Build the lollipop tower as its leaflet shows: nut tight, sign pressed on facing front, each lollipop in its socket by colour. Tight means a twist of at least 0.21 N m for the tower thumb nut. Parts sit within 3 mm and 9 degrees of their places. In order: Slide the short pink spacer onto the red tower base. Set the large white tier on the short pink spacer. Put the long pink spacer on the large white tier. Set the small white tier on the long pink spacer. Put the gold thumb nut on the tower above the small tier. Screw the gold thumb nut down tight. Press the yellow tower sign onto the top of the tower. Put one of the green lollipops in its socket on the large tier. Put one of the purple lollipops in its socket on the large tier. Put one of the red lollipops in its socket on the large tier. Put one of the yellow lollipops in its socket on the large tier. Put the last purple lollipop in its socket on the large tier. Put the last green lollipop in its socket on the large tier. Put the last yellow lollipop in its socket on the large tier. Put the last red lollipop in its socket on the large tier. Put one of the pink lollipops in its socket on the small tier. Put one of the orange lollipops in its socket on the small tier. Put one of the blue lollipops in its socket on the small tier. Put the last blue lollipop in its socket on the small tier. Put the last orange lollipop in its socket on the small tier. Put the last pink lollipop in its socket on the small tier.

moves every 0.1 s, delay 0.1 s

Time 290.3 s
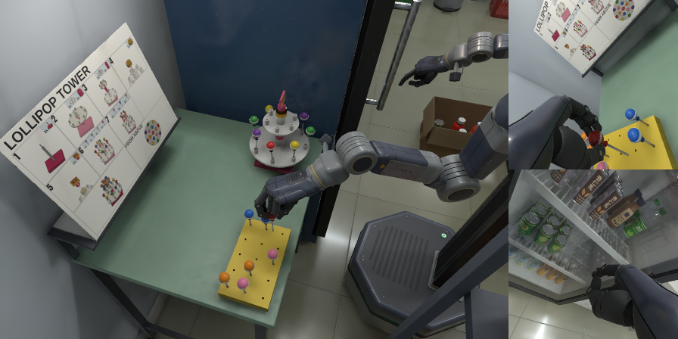C551 R647704504511598517415500553000t533578595i529610622m506540564r490537559l478538555e738639461 L514677363471593476596527490017t515468624i524437625m506436625r490458557l478459551e622673373

L529479546501520500500r499499499
L527479548501519500500i499507498
L525479549501518500500
L523480550501518500500
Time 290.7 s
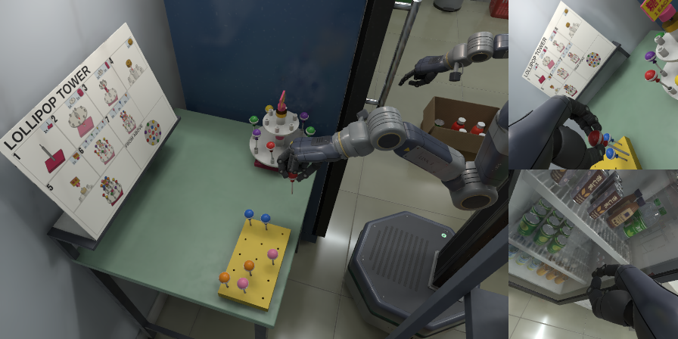C551 R647704504511598517415500553000t533578595i529610622m506540564r490537559l478538555e738639461 L526667384465593486588528463016t515468624i524437625m506436625r490458556l478458551e627673370

L521481551501517500500
L518483553501516500500
L515484554501516500500t500489497i499505499m500506498
L511486554501516500500t500491497m500505498
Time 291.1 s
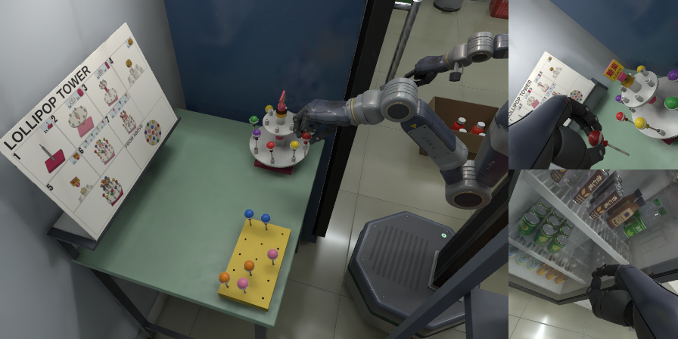C551 R647704504511598517415500553000t533578595i529610622m506540564r490537559l478538555e738639461 L534659408462592497576529441016t515468624i524437625m506436625r490458556l478458551e622673374

L507489555501515500500t500492498i499504499e484495524
L501494556501514500500
L496499556501514500500t501490497
L488508553501514500500t501488497i499505499m500506498
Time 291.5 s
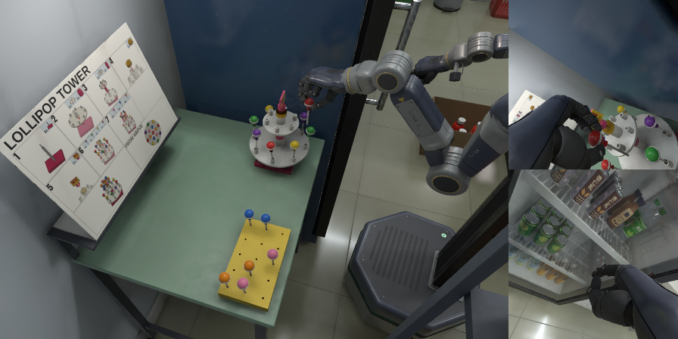C551 R647704504511598517415500553000t533578595i529610622m506540564r490537559l478538555e738639461 L536656434462592506560529426017t515469624i524437625m506436625r490458556l478458551e615670385

L482518549501513501500t501487496i499506498
L479531537501510501500t501486496m500507497
L480540526501508501500
L487537513502505501500
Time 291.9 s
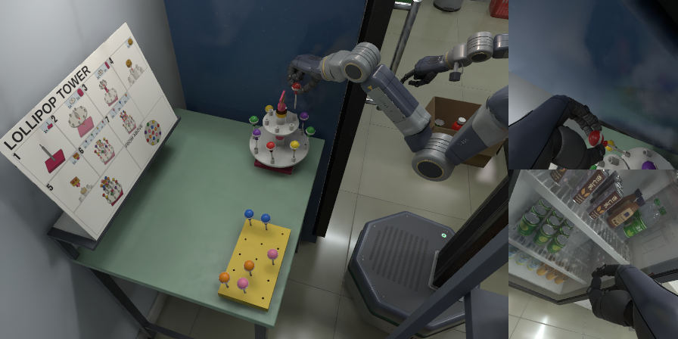C551 R646704504511598517415500553000t533578595i529610622m506540564r490537559l478538555e738639461 L528666454464592512546529416017t515468624i524437625m506436625r490458556l478458551e610668389

L494529503
L498516498501500500500
hold
L500501498
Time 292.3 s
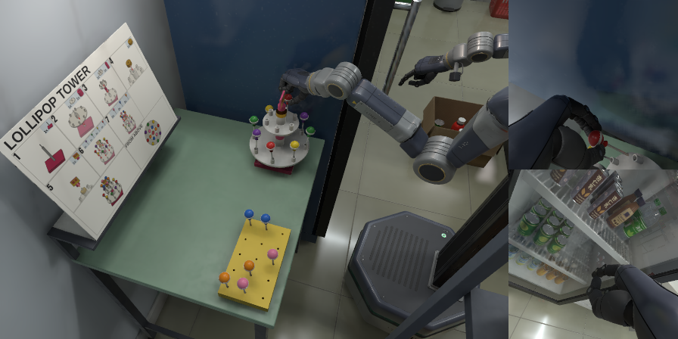C551 R647704504511598517415500553000t533578595i529610622m506540564r490537559l478538555e738639461 L525676456464592515543531415016t515468624i524437625m506437625r490458556l478458551e611669387

hold
L500500499
L501501499
L502503500
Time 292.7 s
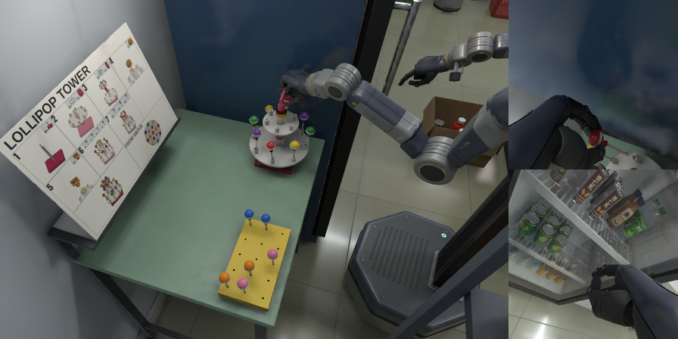C551 R647704504511598517415500553000t533578595i529610622m506540564r490537559l478538555e738639461 L525677456464592515543531415016t515468624i524437625m506437625r490458556l478458551e611669387

L502505500
L501505500
L501505499
L501505499
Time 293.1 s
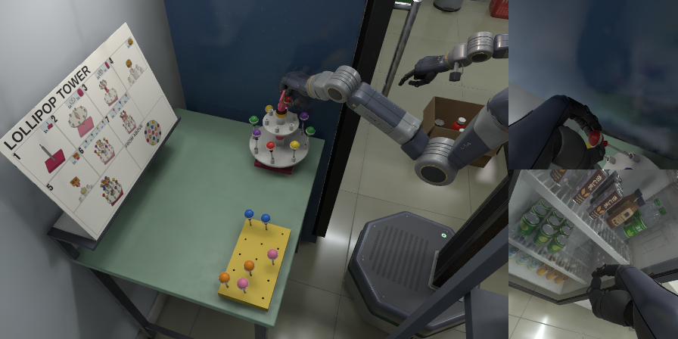C551 R647704504511598517415500553000t533578595i529610622m506540564r490537559l478538555e738639461 L526679457464592515543531415016t515468624i524437625m506437625r490458556l478458551e612669386

L499505499
L498504500
L499504500
L500504499
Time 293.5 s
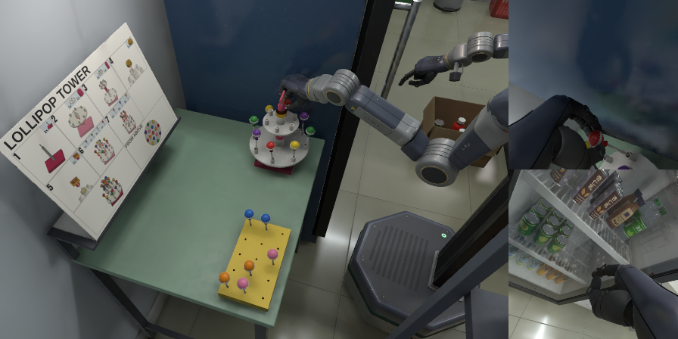C551 R647704504511598517415500553000t533578595i529610622m506540564r490537559l478538555e738639461 L525681457464592515543531415016t515468624i524437625m506437625r490458556l478458551e612669386

L501505498
L501505498
L501505499
L501505499
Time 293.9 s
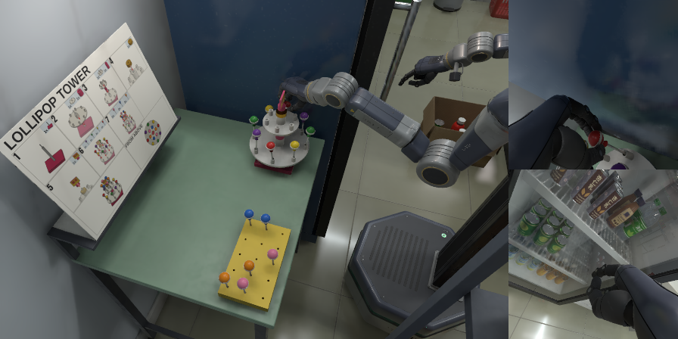C551 R647704504511598517415500553000t533578595i529610622m506540564r490537559l478538555e738639461 L525684457464592515543531415016t515468624i524437625m506437625r490458556l478458551e613670385

L501504499
L501502499
hold
hold
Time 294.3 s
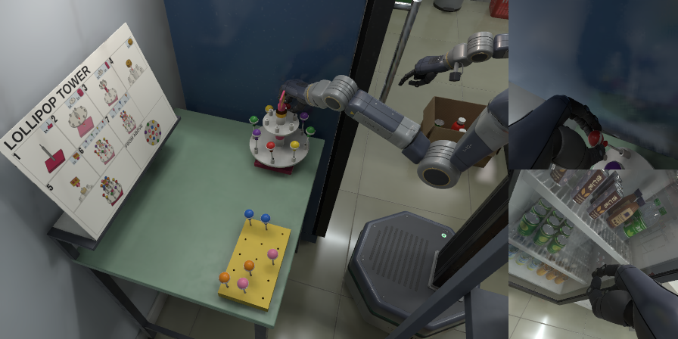C551 R647704504511598517415500553000t533578595i529610622m506540564r490537559l478538555e738639461 L525685457464592515543531415016t515468624i524437625m506437625r490458556l478458551e613670384

hold
hold
Lt501490497i500504499m500505498
Lt500497500i500501500m500502500
Lt500501500i500499500m500499500
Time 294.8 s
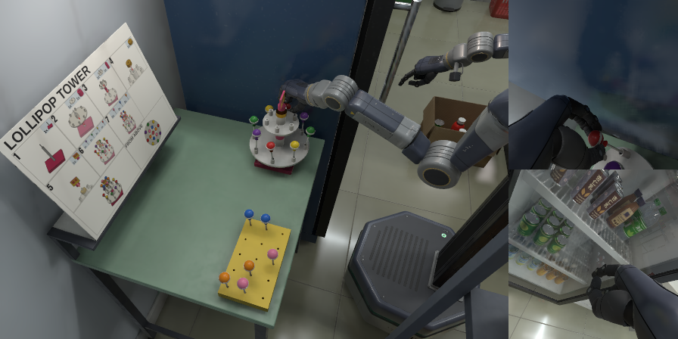C551 R647704504511598517415500553000t533578595i529610622m506540564r490537559l478538555e738639461 L525685457464592515543531415017t515469624i524437625m506436625r490458556l478458551e613670385

Lt500502500i499498500m500498500
Lt500503500i500497500m500497500
Lt500505500i500495500m500496500r500500501
Lt500506500i500495500m500495500r500502503l500501501
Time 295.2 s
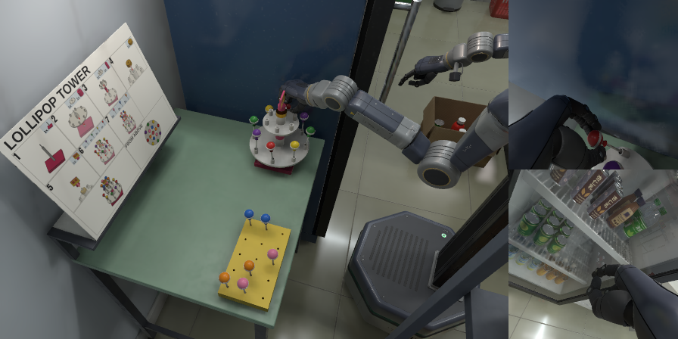C551 R646704504511598517415500553000t533578595i529610622m506540564r490537559l478538555e738639461 L525686457464592515543530415024t515472624i524433625m506433625r490458556l478458551e613670384

Lt500505500i500496500r500502506l501502505
Lr500501504l500501504
Lr500500503l500501503
Lr500500502l501501504
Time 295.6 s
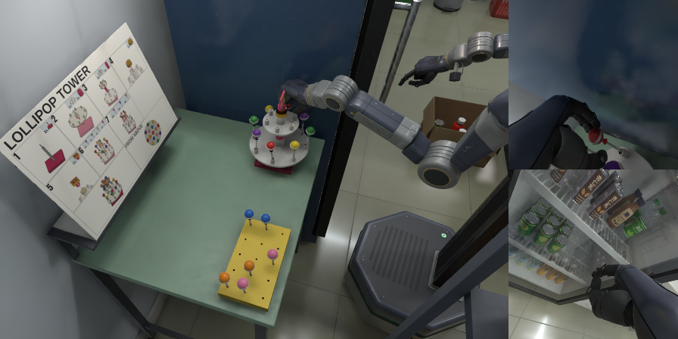C551 R647704504511598517415500553000t533578595i529610622m506540564r490537559l478538555e738639461 L525686457464592515543531415033t515477624i524429625m506429625r490459562l478460556e613670384

L500498499l501501504
L501497499r500500502
L501495498r500500502
L502492497r500500502
L502485495r500500502
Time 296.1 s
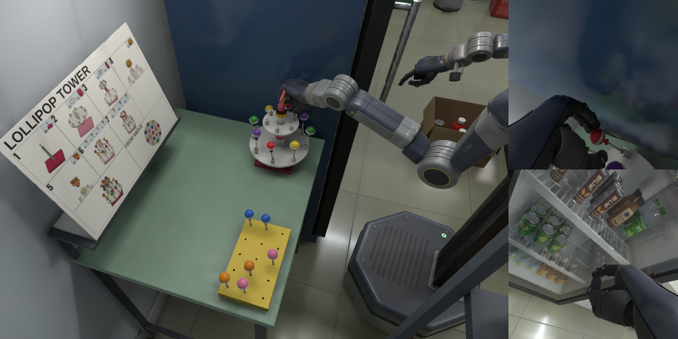C551 R647704504511598517415500553000t533578595i529610622m506540564r490537559l478538555e738639461 L525684456464592515543531415033t515477624i524429625m506429625r490460565l479461559e613670385

L504480493
L511478487500499500500
L519480478501497500500
L524485464502495500500
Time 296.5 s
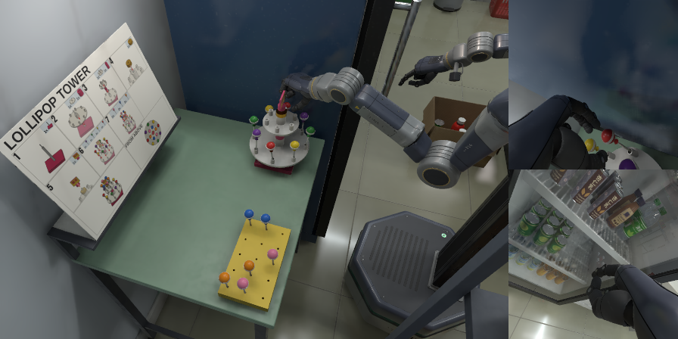C551 R646704504511598517415500553000t533578595i529610622m506540564r490537559l478538555e738639461 L530675451464592515545531416033t515477624i524429625m506429625r490460566l479461559e616671382

L525492453502494500500
L521498446501493499500
L515502444502492499500
L509505443502492500500
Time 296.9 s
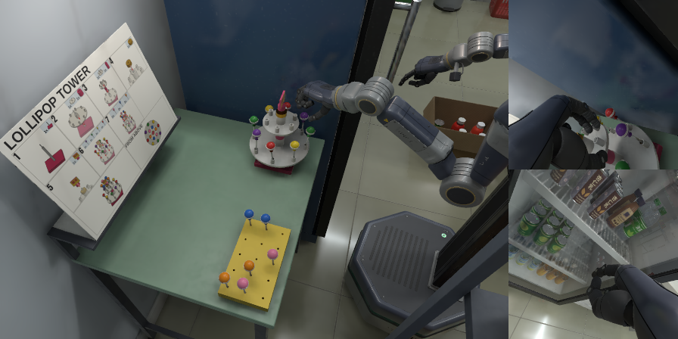C551 R647704504511598517415500553000t533578595i529610622m506540564r490537559l478538555e738639461 L539673431462592514553533422033t515477624i524429625m506429625r490460566l479461559e629673367

L504507442502492500500
L499508442502491500500
L495508443502491500500
L491509444502490500500
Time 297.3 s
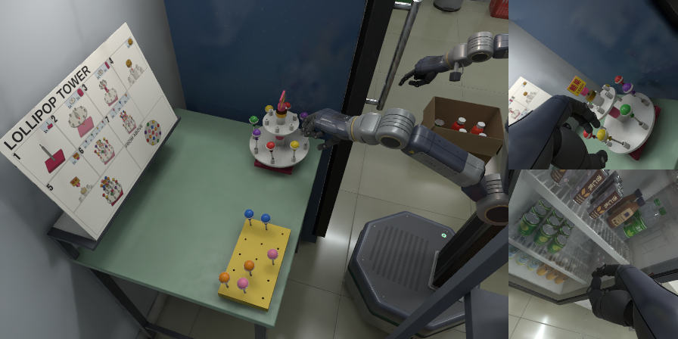C551 R647704504511598517415500553000t533578595i529610622m506540564r490537559l478538555e738639461 L540676406460591512562536431033t515477624i524429625m506429625r490460566l479461559e642671359

L487510444502489500500
L485510445503489500500
L483510446503488501500
L480510447503487501500
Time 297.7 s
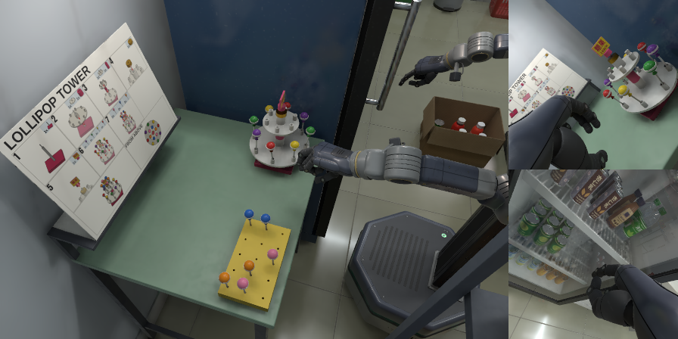C551 R647704504511598517415500553000t533578595i529610622m506540564r490537559l478538555e738639461 L534680381458590510572539443033t515477624i524429625m506429625r490460566l479461559e644671361

L478511448503486501500
L476511450503484502500
L475511451504482503500
L474512452504480503500
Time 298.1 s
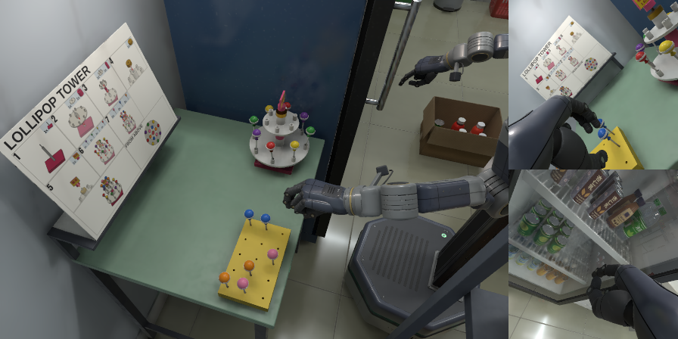C551 R647704504511598517415500553000t533578595i529610622m506540564r490537559l478538555e738639461 L523685358455589505582544464033t515477624i524429625m506429625r490460566l479461559e635672368

L474513457504479504500
L481511470503481504500
L489508483502485503500
L496504494
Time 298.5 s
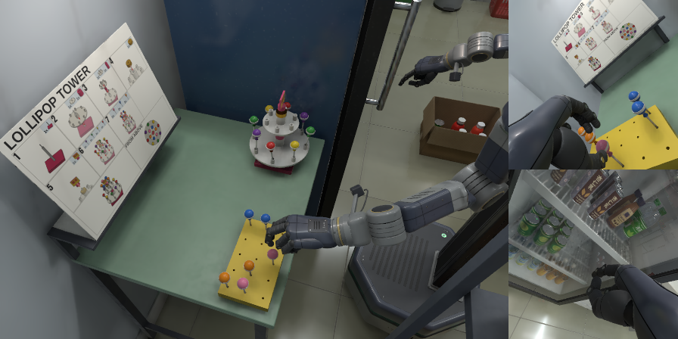C551 R646704504511598517415500553000t533578595i529610622m506540564r490537559l478538555e738639461 L514690341450587496586549491033t515477624i524429625m506429625r490460566l479461559e630673370

L500501499500498501500
hold
hold
hold
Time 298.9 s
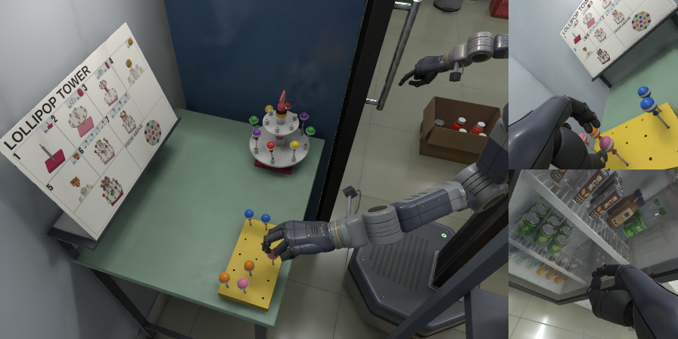C551 R647704504511598517415500553000t533578595i529610622m506540564r490537559l478538555e738639461 L513691341449586495586551495033t515477624i524429625m506429625r490460566l479461559e631673370

hold
L501500501
hold
hold
L499501500i500501500m500501500
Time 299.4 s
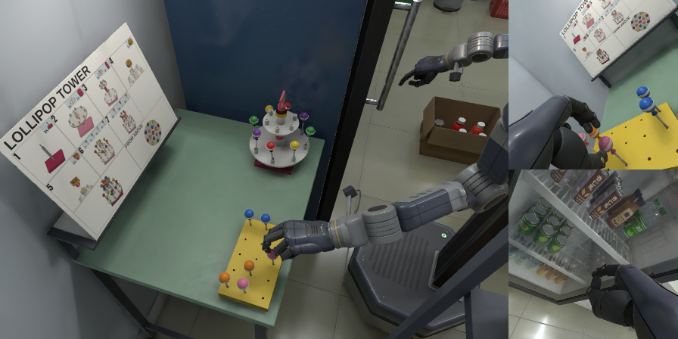C551 R647704504511598517415500553000t533578595i529610622m506540564r490537559l478538555e738639461 L513691341449586495586551495033t515477624i524429625m506429625r490460566l479461559e631673370

L495509499500499499500t500491500i500509500m500509500
L492516498t500497500i500501500m500501500
L494514499t500492499i499503499m500504499r500500498l500500499
L497508500t500496500i500505500m500505500r501500500l500500501
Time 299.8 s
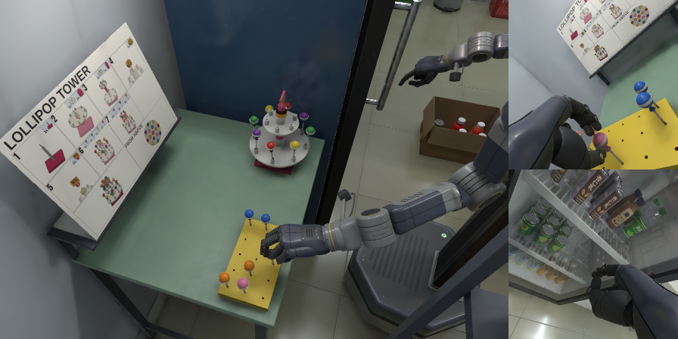C551 R646704504511598517415500553000t533578595i529610622m506540564r490537559l478538555e738639461 L510696341450587494587550495024t515472624i524433625m506433625r490460566l479461559e628673371

L499502500t500497500i500504500m500505500l500500501
Lt500501500i500499500m500501500r500500501
Lt501494498i499500499m500501499r499500499l501500499
Lt501488497i499504499m500503498r499500497l501500497
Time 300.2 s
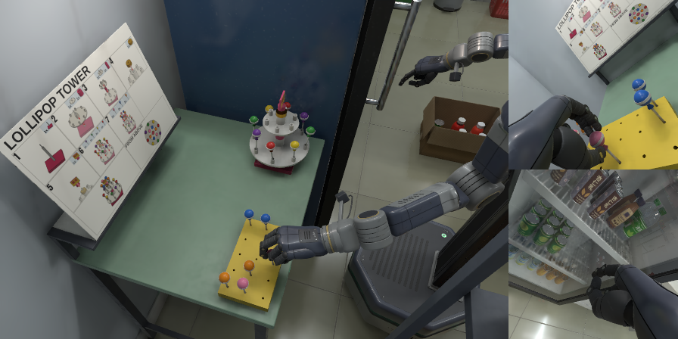C551 R647704504511598517415500553000t533578595i529610622m506540564r490537559l478538555e738639461 L510697341450586494587550496020t515471624i523435625m506436625r490460566l479461560e628673371

Lt502485495i499507498m500506497r500500497
Lt501486496r500500497l501500497
L500496500t501486496i499507498m499506498r500500497
L500491500l501500498
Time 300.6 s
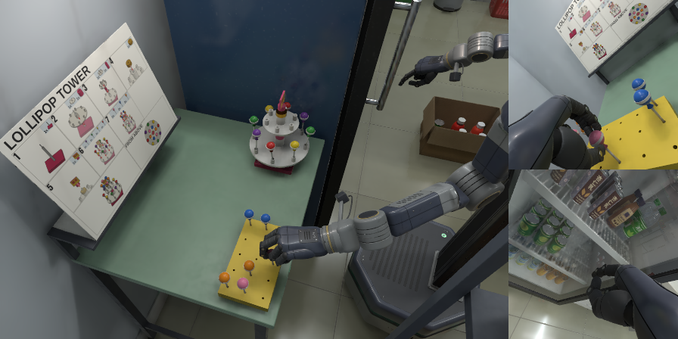C551 R647704504511598517415500553000t533578595i529610622m506540564r490537559l478538555e738639461 L510696341450586494587550495017t515469624i523436625m506437625r490460562l479461556e628673371

L501483499r500500497l500500498
L501477501500501500500m500506498l500500498
L500474509500508501500
L500473518500516501500r500499498l500499498
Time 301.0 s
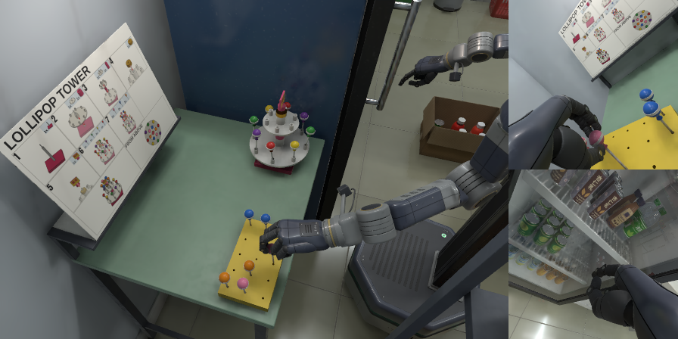C551 R647704504511598517415500553000t533578595i529610622m506540564r490537559l478538555e738639461 L510687342449586497586550491017t515469624i523436625m506437625r490460559l479461554e626673372

L500471531500521501500e479499509
L499470542500523501500e477498510
L499471548500523501500t500487496r500499499l500499499
L500473549501521501500
